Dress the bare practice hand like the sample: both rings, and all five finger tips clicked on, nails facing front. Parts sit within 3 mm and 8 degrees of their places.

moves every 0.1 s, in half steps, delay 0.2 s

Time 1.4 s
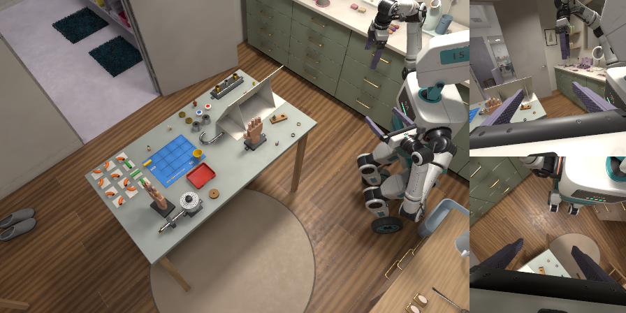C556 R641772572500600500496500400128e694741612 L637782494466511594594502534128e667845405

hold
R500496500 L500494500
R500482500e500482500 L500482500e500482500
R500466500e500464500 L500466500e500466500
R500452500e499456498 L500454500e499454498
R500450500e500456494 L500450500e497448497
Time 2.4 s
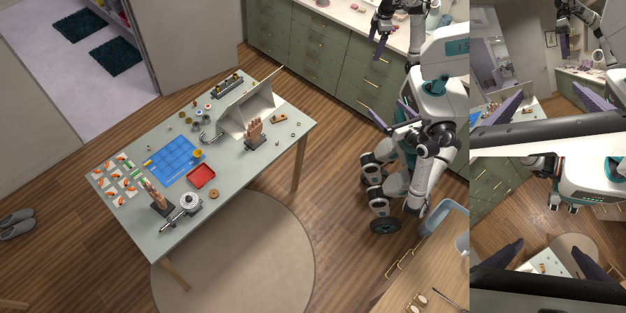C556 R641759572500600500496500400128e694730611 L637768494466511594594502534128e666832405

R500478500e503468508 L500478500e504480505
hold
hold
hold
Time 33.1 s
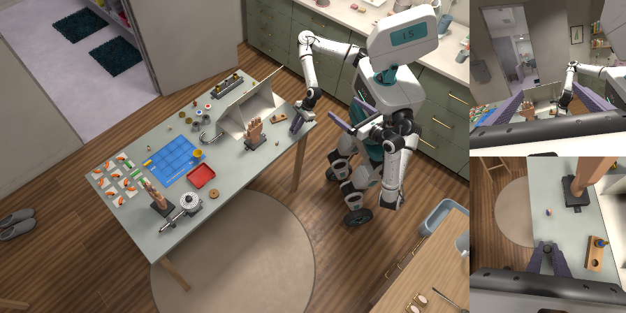C556 R553870542464591481454500589022e572781625 L590762490447511584584502553128e640825411

R497400499
R493384498e524438513
R482382496500498500500e526440512
R460388489500494500500e518454504
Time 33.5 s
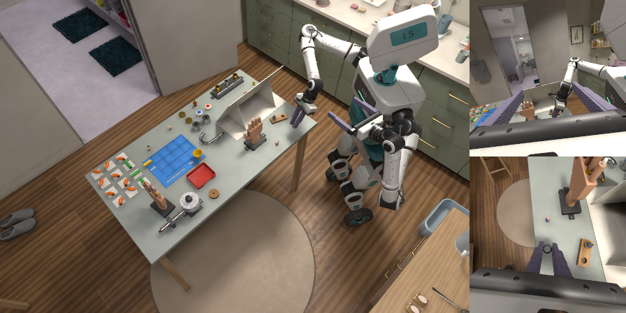C556 R552853542464591481454500589022e574773627 L590762490447511584584502553128e640825411

R437400485500492500500e510468492
R415418478500490500500
R401432474500490500500
R390446472500488500500
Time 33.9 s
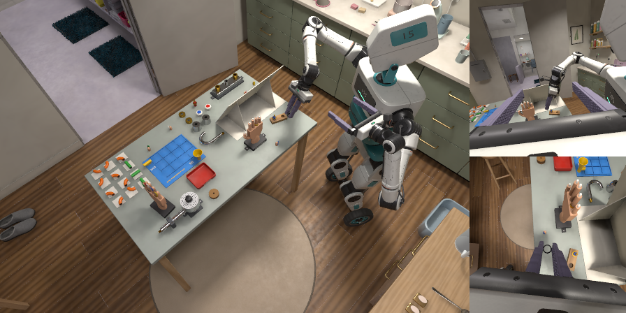C556 R542829539465591480449500586022e579763628 L591762490447511584584502553128e640825411

R383458472501486502500
R379472472499486503500
R377484473499486503500
R382504473499488504500
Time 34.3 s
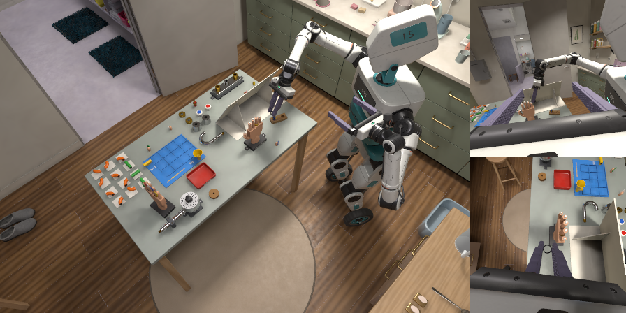C556 R518818533468592476441501581022e574763618 L591762490447511584584502554128e640825411

R395522475499490504500
R424540483499492504500
R454548491
R478538497501498504500
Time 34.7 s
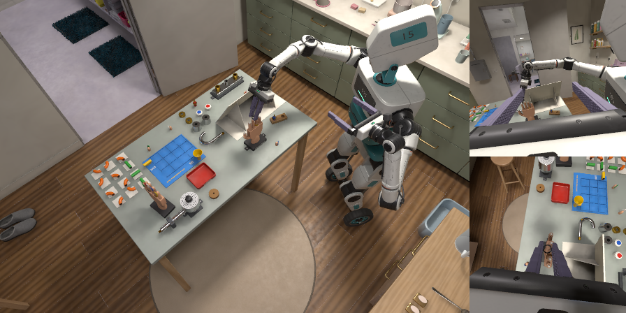C556 R495820527471592473434501575022e569769599 L590762490447511584584502554128e640825411

R494524500
R498510501
hold
hold
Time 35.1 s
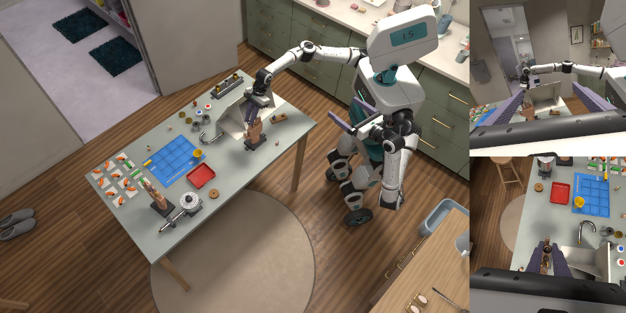C556 R491827527470591473433500574022e567774595 L591762490447511584584502553128e640825411

hold
R502502499
R503502501
R501504502
R501506502
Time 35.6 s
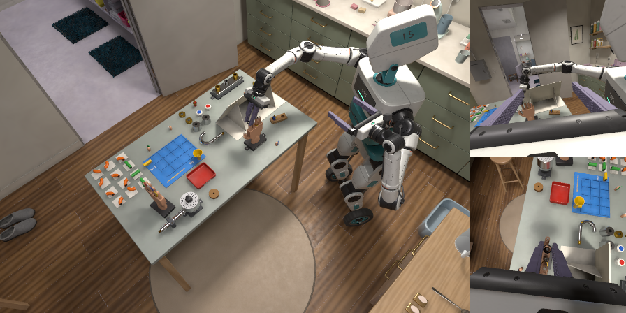C556 R491827527470591473433500574022e567774595 L591762490447511584584502553128e640825411

R500510500
R500510500
hold
hold
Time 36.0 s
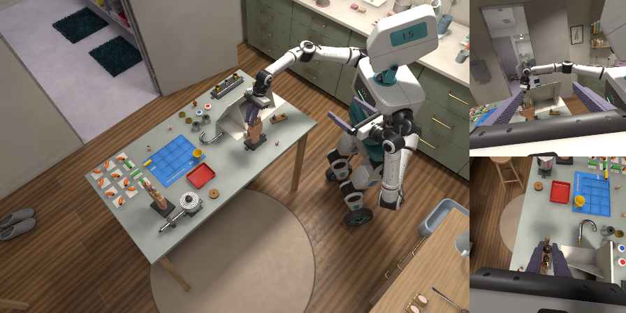C556 R491829527470591473433500574022e567775595 L591762490447511584584502553128e640825411

hold
R500508500
R500516500
R500528500
R500534500
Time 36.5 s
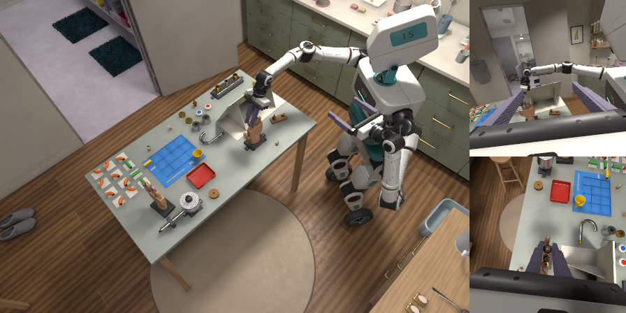C556 R492830527470591473433500574022e567775596 L591762490447511584584502553128e640825411

R500538500
R500536500
R500526500
R500514500
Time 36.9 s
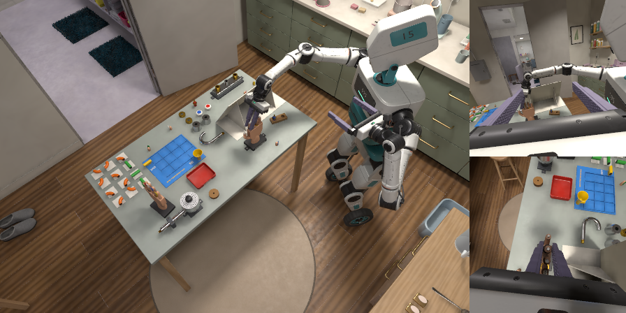C556 R491838527470591473433500574022e567778597 L591762490447511584584502553128e640825411

hold
R500502500
hold
hold
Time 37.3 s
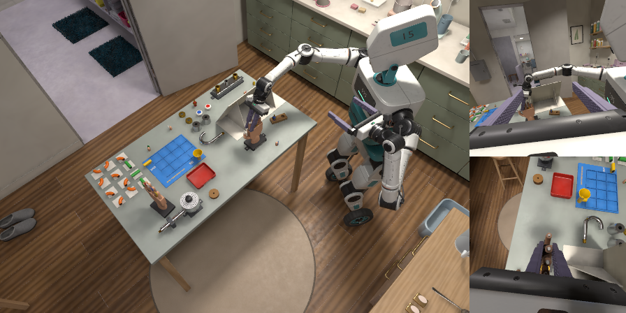C556 R491841527470591473433500574022e566780597 L591762490447511584584502553128e640825411

R500500500500500500512
hold
hold
hold
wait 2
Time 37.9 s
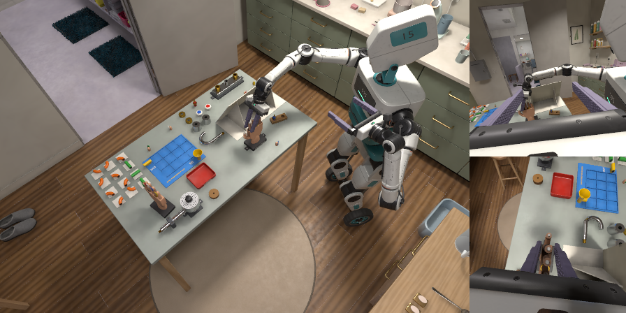C556 R491841527470591473433500574034e566780597 L591762490447511584584502553128e640825411

R500484500
R500466500
R500436500
R501412504
R501396515499502498500e514446493
R502394529499506498503
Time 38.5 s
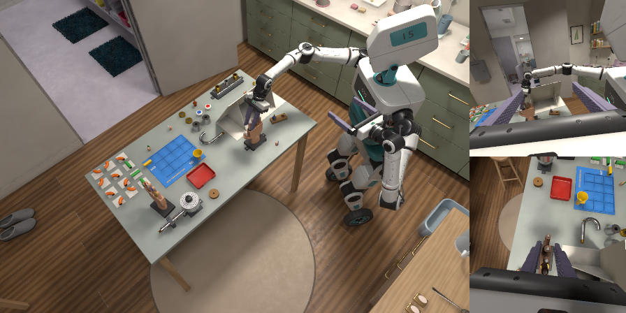C556 R491833527470591473433500574034e567777596 L590762490447511584584502553128e640825411

R503404554500510500500
R505420579500512500500
R506436598500514500500
R508448608500516500500
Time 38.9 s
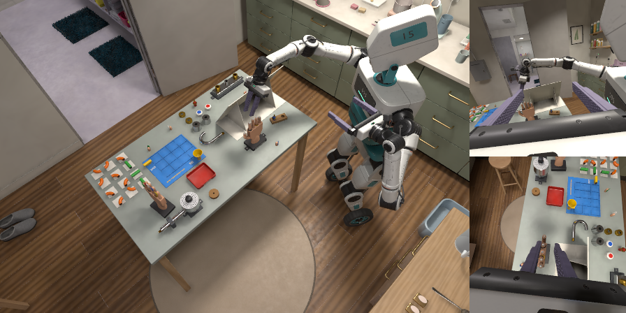C556 R492811534469591474436500577034e570766598 L591762490447511584584502553128e640825411

R507460612500516500500
R508468616499518498500
R509476618501518497500
R507482619502518499503
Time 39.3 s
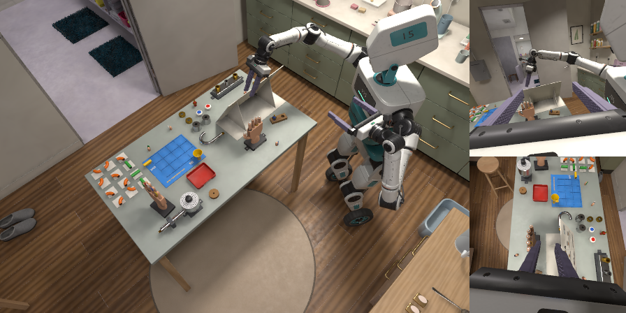C556 R493799556466591477445500584037e574761614 L591762490447511584585502553128e640825411

R508488621502518499500
R508490621500518500504
R508494621500518500500
R510496620502520499505
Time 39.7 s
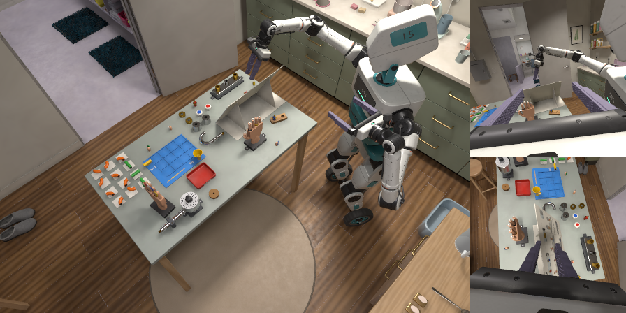C556 R495795582463591482457500590037e580761629 L591762490447511584585502553128e640825411

R511502622501520497500e534506547
R508506621500518500500
R508508621500518500500
R510512620502518499500
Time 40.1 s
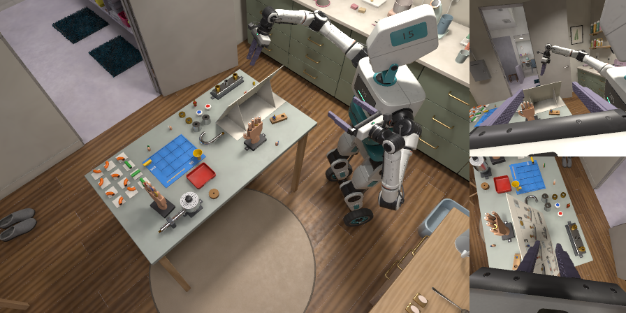C556 R497794609461591488471500596042e588763641 L591762490447511584585502553128e640825411

R510516620502518499500
R510520620500518500500
R509528618500520500500
R508534616502518499500
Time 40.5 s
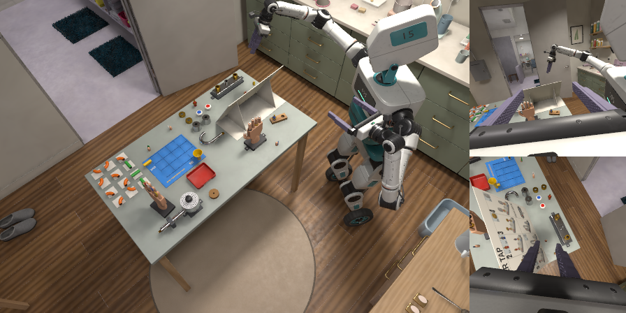C556 R499797635460591493483501599042e594766650 L591762490447511584584502553128e640825411

R509542612502516499500
R509554605500516500500
R506568592500516500500
R506584574502512499500
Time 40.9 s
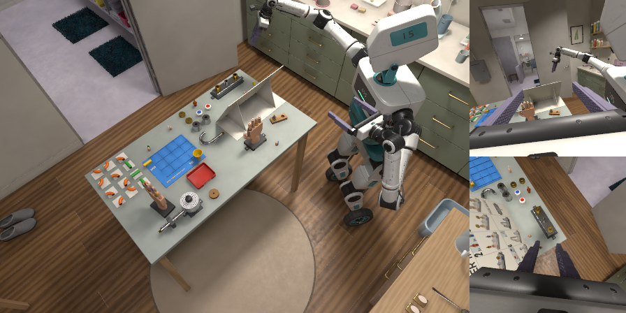C556 R501804660460592498496501600042e597771654 L591762490447511584584502553128e640825411

R503598550503508501500e519532523
R502608529
R502614510500502500500
R501616502
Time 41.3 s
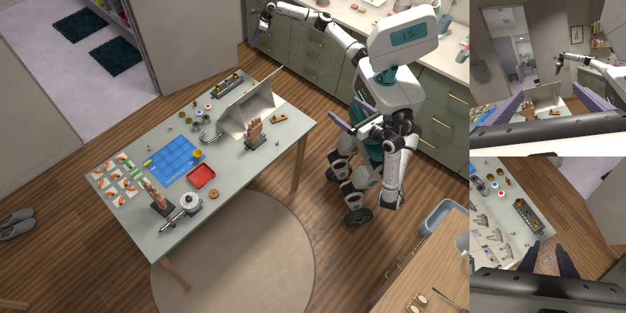C556 R502822677460592502506500600042e601778659 L590762490447511584584502553128e640825411

R499604498
R500588500
R502566499
R502550499
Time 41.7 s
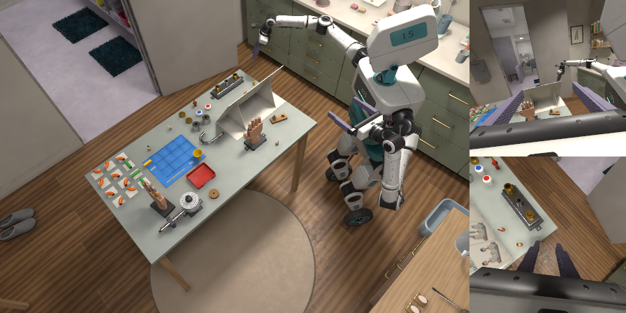C556 R502846678460592502507500600042e603785661 L590762490447511584584502553128e640825411

R500538500
R500530500
R500522500
R500514500
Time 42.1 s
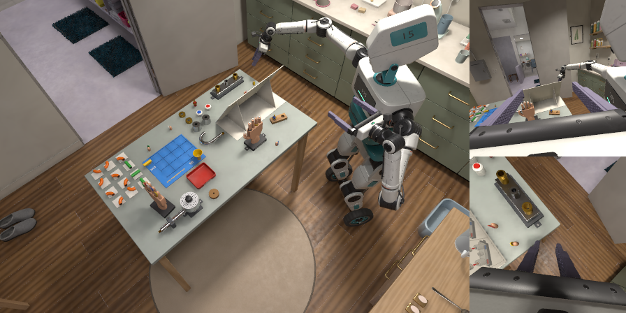C556 R503858678460592502507500600042e603789661 L591762490447511584584502553128e640825411

R500506500
hold
hold
R499496492
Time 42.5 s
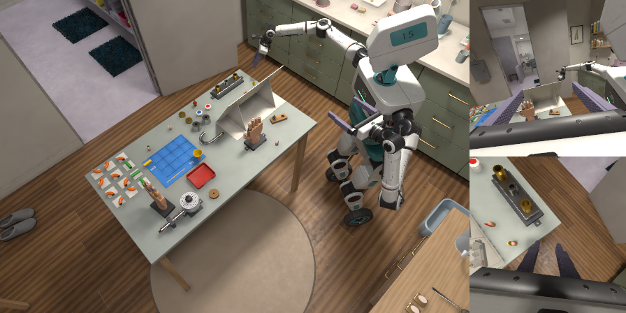C556 R503862678460592502507500600042e603790661 L591762490447511584584502553128e640825411

R498494477
R496494455
R494496432501500502500
R492504415501498502500e499490498
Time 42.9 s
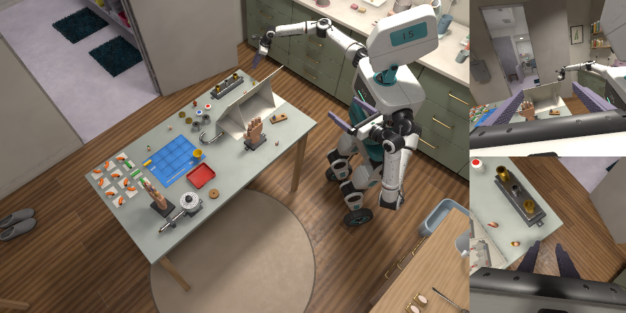C556 R502861675460592502507500600042e603790662 L591762490447511584584502553128e640825411

R493514411
R493520424
R496524444
R498520467
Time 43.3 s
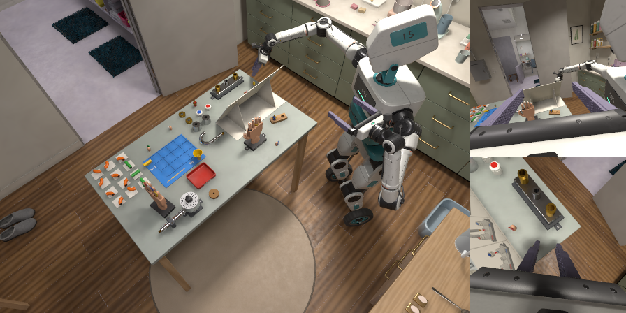C556 R501863657459591503506500600042e603788661 L591762490447511584585502553128e640825411

R499514485
hold
R499502498
hold
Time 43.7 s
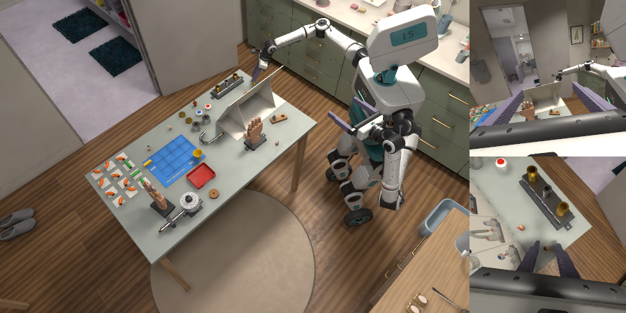C556 R500866651459591502506500600042e601789660 L591762490447511584584502553128e640825411

hold
R500514500500496500495
R500530500500494500487
R501540502
R501540502500500500486
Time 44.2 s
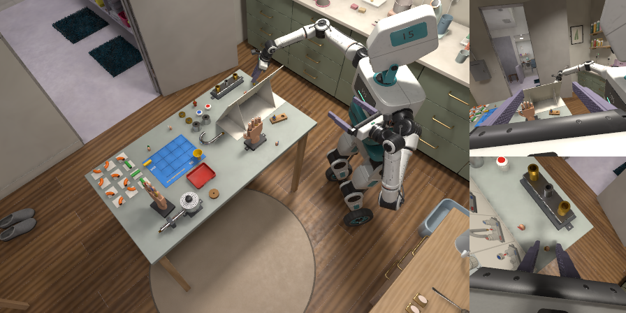C556 R500868650459591502504500600042e600789660 L591762490447511584584502553128e640825411

R502530499
R502516499
R500506500
R500502500
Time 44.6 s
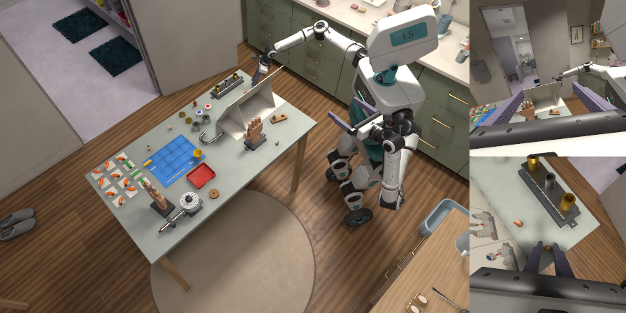C556 R500876650459591501503500600028e599791659 L590762490447511584584502553128e640825411

hold
R500500500500500500472
hold
hold
hold
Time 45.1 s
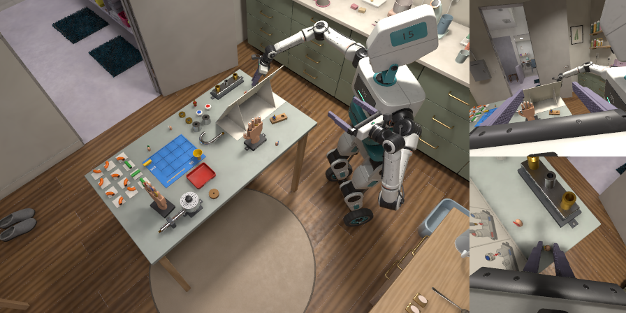C556 R500876651459591501503500600028e599792659 L591762490447511584584502553128e640825411

R500498500
R500488500
R500476500
R500466500
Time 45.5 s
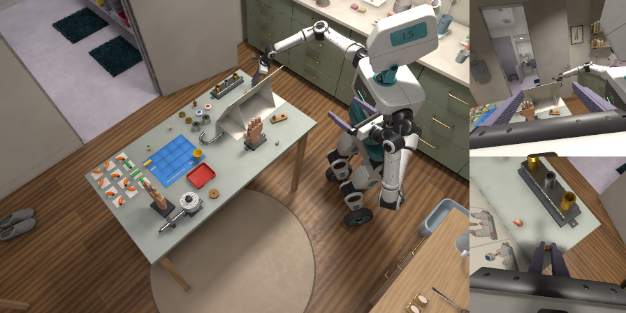C556 R501876650459591501503500600017e599792659 L590762490447511584584502553128e640825411

R500464500
R500476500
hold
hold
